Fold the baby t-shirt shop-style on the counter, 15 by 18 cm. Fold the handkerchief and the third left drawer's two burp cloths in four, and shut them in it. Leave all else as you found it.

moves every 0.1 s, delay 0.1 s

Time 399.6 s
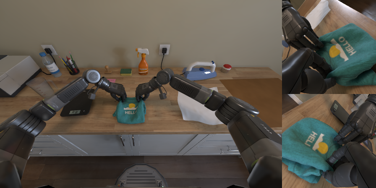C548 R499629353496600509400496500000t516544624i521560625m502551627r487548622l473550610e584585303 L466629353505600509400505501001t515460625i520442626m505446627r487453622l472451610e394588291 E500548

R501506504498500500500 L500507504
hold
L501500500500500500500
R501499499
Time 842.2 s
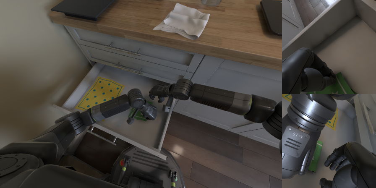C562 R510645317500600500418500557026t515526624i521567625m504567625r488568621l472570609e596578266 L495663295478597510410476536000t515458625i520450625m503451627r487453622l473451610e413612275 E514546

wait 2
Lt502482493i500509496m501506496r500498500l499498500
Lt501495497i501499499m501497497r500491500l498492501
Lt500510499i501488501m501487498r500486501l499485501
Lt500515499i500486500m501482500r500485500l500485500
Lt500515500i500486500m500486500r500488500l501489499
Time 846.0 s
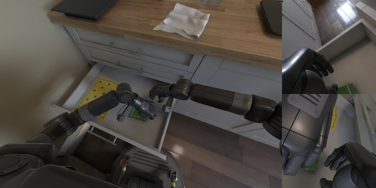C562 R510645317500600500418500557026t515526624i521567625m504567625r488568621l472570609e596578266 L494646293500600500405500532025t515473624i521434625m504433625r487433622l472431609e401607272 E514546

L466487512500498500500
L463488514500497500500
L461490516500496500500
L460494517499496499500
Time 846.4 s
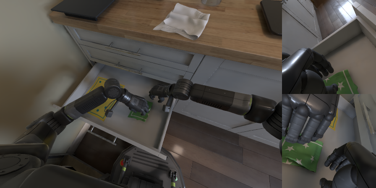C562 R510645317500600500418500557026t515526624i521567625m504567625r488568621l472570609e596578266 L480642299500600500404500528025t515473624i521434625m504433625r487433622l472431609e390600270 E514546

L460497518499495499500
L461498518499493498500
L461498518500493498500
L462498518500493497500
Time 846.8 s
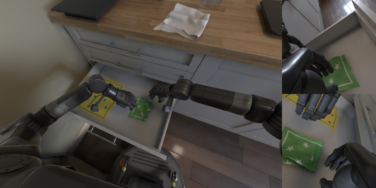C562 R510645317500600500418500557026t515526624i521567625m504567625r488568621l472570609e596578266 L464640306503600499402503520025t515473624i521434625m504433625r487433622l472431609e379591265 E514546

L464499518500494498500
L468499517499494498500
L476499513500496499500
L483499510500497499500
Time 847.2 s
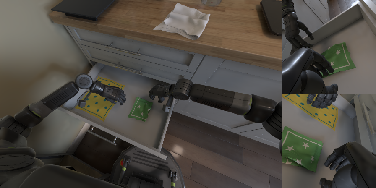C562 R510645317500600500418500557026t515526624i521567625m504567625r488568621l472570609e596578266 L451640313507600499401507512025t515473624i521434625m504433625r487433622l472431609e374585262 E514546

L491499505
L496499501500499500500
hold
hold
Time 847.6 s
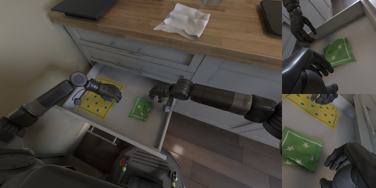C562 R510645317500600500418500557026t515526624i521567625m504567625r488568621l472570609e597578266 L447640315507600499401508510025t515473624i521434625m504433625r487433622l472431609e374584261 E514546

hold
hold
L505499497500501500500t500503500i500496500m500497500r500497499l500497500
L511498495500502499500t500508500i500491500m500492500r500491499l500491500
L517498491500503498500t500514500i500486500m500487500r501487500l501488500
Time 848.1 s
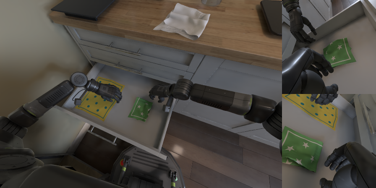C562 R510645317500600500418500557026t515526624i521567625m504567625r488568621l472570609e597578266 L449640314508600499401508511031t515476624i521430625m504430625r487430621l472428610e374585261 E514546

L521498489500504497500t500517500i500484500m500484500r501485500l500484500
L525499486499505496500t500518500i500483500m500483500r500483500l501487499
L527499485499506495500t500518500i500483500m500482500r500482500l500488497
L528499483499506495500t500518500i500486501m500482500r500482500l500487495
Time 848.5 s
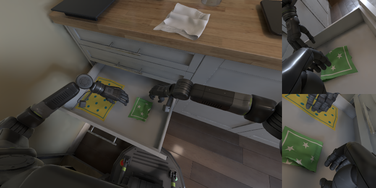C562 R510645317500600500418500557026t515526624i521567625m504567625r488568621l472570609e596578266 L458640309513599497402513517074t515498625i521409626m504409626r487408622l473410609e377590262 E514546

L528499483499506495500t500513499i500487499m500487500r500487500l499487494
L529498482499506495500i500493499
L528499482500506496500
L527500482500505496500
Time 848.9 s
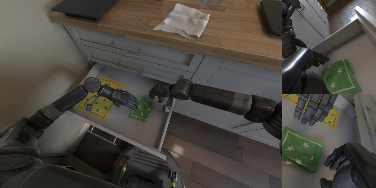C562 R510645317500600500418500557026t515526624i521567625m504567625r488568621l472570609e596578266 L470640303519598495405520525096t515510624i521397625m504396626r487396622l472397603e382595263 E514546

L526502482499504495500
L525505481498503495500
L525507480498503495500l500501501
L524510480498503495500
